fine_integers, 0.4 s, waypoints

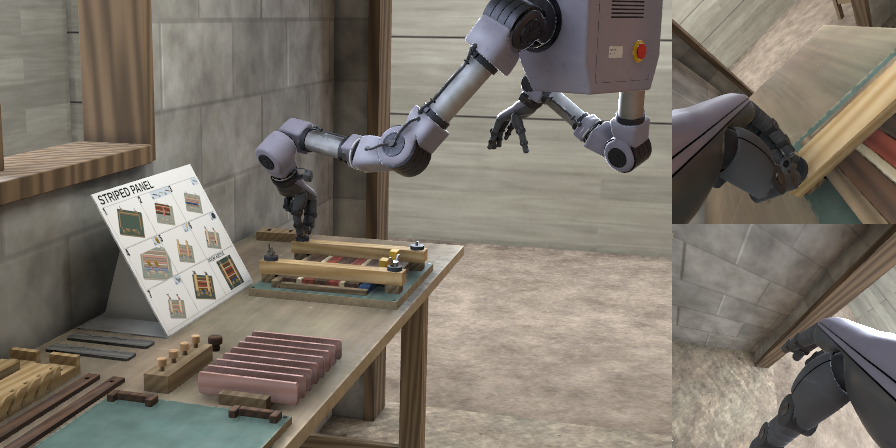R 480 -340 237, 0 0 -100, 100 0 0, 96, tips 15 -12 123, 26 105 124, 5 106 125, -16 106 122, -40 102 103. L 519 378 94, 1 0 -100, -35 94 0, 15, tips 15 -30 124, 22 -60 126, 5 -61 126, -12 -43 56, -28 -40 50. Base. Camera -1305 1921 597, 73 -66 -20, -67 -74 1
47996,-33953,23688,22213,22215,1,9600,1502,-1209,12305,2592,10545,12443,500,10635,12531,-1610,10622,12173,-3973,10204,10317,51906,37790,9353,-5506,30865,23,1548,1533,-2992,12446,2159,-6014,12596,500,-6066,12589,-1175,-4256,5584,-2774,-4011,5042,0,0,0

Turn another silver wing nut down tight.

47967,-33942,23684,22214,22214,-4,9600,1499,-1201,12307,2591,10539,12445,500,10631,12533,-1610,10615,12175,-3972,10200,10320,51906,37783,9355,-5504,30863,19,3980,1533,-1908,12449,2259,-7314,12496,500,-7466,12489,-1153,-4001,6544,-2743,-3794,5865,-1,2,5
